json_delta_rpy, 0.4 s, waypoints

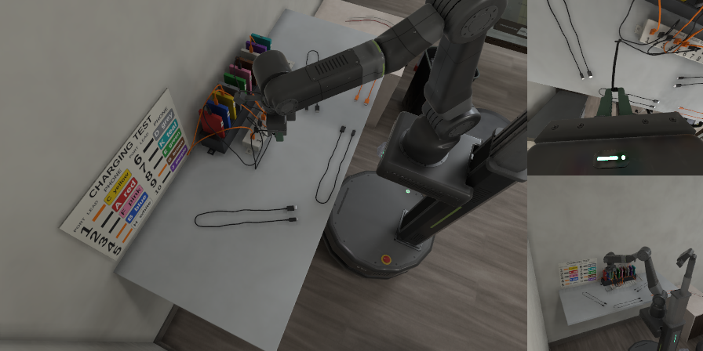R 471 309 246, -11 -3 -99, 40 -92 -1, 11. Base. Camera 289 785 991, 20 -41 -89, -90 -44 0

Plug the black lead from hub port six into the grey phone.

{"arm": {"position": {"x": 43.3, "y": -87.6, "z": -0.3}, "rotation": {"roll": 6.2, "pitch": -14.7, "yaw": 28.9}, "grip": 0.00}, "base": {"forward": 0.2, "left": -0.1, "turn_left": 0.0}}
